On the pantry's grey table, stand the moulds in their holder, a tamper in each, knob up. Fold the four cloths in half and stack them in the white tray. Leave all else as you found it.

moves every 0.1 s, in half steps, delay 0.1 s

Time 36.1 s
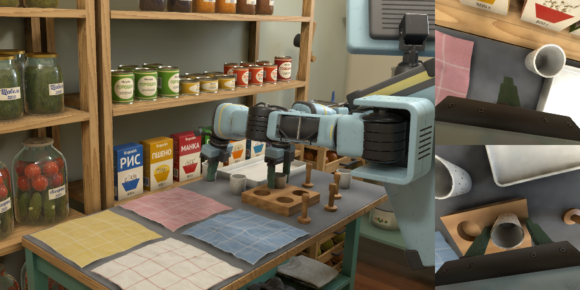C515 R554635648500600500567500574074e624583679 L498639664482597517567499574000e533571582

R500472500e499482504 L500488500
R500460500e497472505 L501484498500500500510
R500444500 L503478497
R504434501 L503472497500500500513
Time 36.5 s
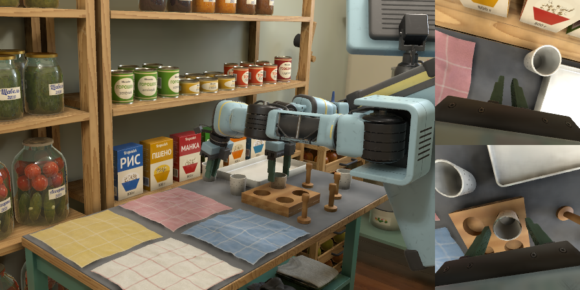C515 R554626648500600500567500574074e623577680 L498636663481597517567500574016e531569581

R524434509 L505466496
R546442521 L507462496500500500516
R568464531 L510460493498500499500
R582490535500500500503 L517460488497500497514
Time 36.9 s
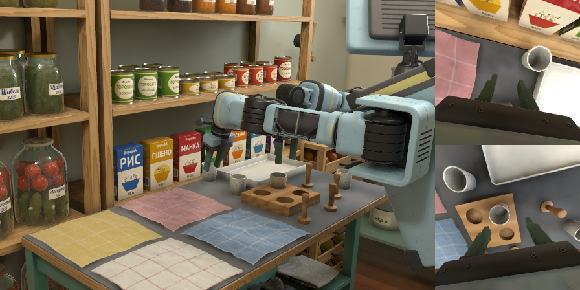C515 R563614652500600500567500574074e631573686 L500627662482597517567500574045e529564579

R588502536e581500546 L524470484494500495500
R588502536 L531482480493500492505
R589502538 L535496479493500490500
R589502538 L533500479491500490505
